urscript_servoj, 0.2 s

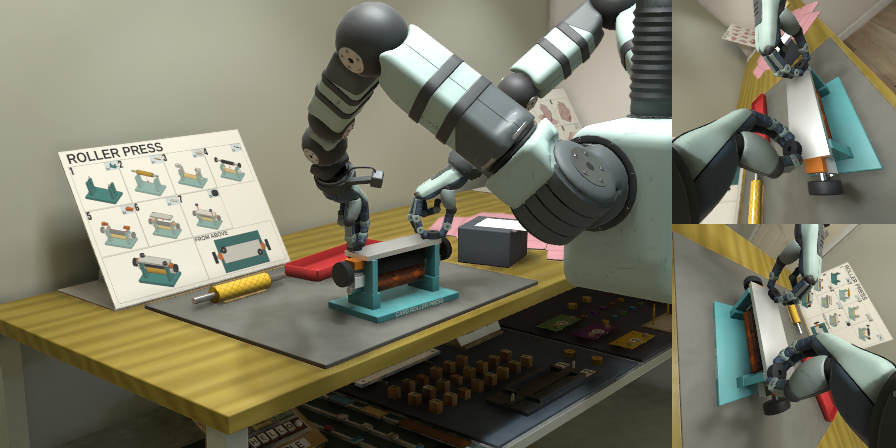R joints 147 18 32 124 16 4 -27, 462 -68 126, 0 0 -100, 83 55 0, 18, tips 13 25 104, 20 55 105, 5 56 105, -8 34 50. L joints 136 22 28 100 2 -27 -66, 516 78 129, -1 0 -100, -37 93 1, 18, tips 12 -25 104, 19 -55 105, 5 -56 105, -8 -34 51. Torso joints 670. Base. Camera -460 1219 493, 65 -73 -22, -75 -66 -2
servoj([2.5712, 0.3070, 0.5563, 2.1708, 0.2869, 0.0722, -0.4766]) # right
rq_move(199) # right
set_thumb([0.013, 0.025, 0.104]) # right
set_index([0.020, 0.055, 0.105]) # right
set_middle([0.005, 0.056, 0.105]) # right
set_ring([-0.008, 0.034, 0.050]) # right
servoj([2.3733, 0.3758, 0.4973, 1.7427, 0.0266, -0.4730, -1.1516]) # left
rq_move(197) # left
set_thumb([0.012, -0.025, 0.104]) # left
set_index([0.019, -0.055, 0.105]) # left
set_middle([0.005, -0.056, 0.105]) # left
set_ring([-0.008, -0.034, 0.051]) # left
set_torso([0.670])
set_base([0.000, 0.000, 0.0000])

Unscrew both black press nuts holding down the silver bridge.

servoj([2.5021, 0.4051, 0.4953, 2.0378, 0.0743, -0.2250, -1.0138]) # right
rq_move(245) # right
set_thumb([0.013, 0.037, 0.100]) # right
set_index([0.019, 0.048, 0.103]) # right
set_middle([0.005, 0.048, 0.103]) # right
set_ring([-0.008, 0.035, 0.048]) # right
servoj([2.4555, 0.3414, 0.5341, 1.9179, 0.2200, -0.1251, -0.7195]) # left
rq_move(245) # left
set_thumb([0.013, -0.036, 0.101]) # left
set_index([0.019, -0.051, 0.104]) # left
set_middle([0.005, -0.049, 0.103]) # left
set_ring([-0.008, -0.034, 0.050]) # left
set_base([0.000, 0.000, 0.0002])
